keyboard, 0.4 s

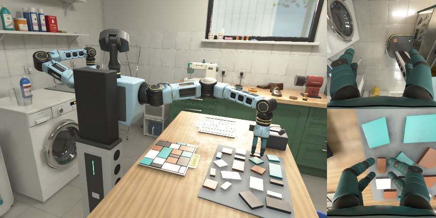R 456 483 850, 0 100 0, -44 0 -90, 28, tips 19 -21 131, 19 22 131, -19 22 131, -19 -22 131. L -503 321 1451, -1 100 -1, 93 1 -36, 112, tips 19 66 131, 19 -66 131, -19 -66 131, -19 66 131. Base. Camera 522, 1 32 95, 100 -3 0

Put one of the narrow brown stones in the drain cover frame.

R> f15 s2 x2 thumb 0 0 1 index 0 2 1 middle 0 2 1 ring 0 -2 1
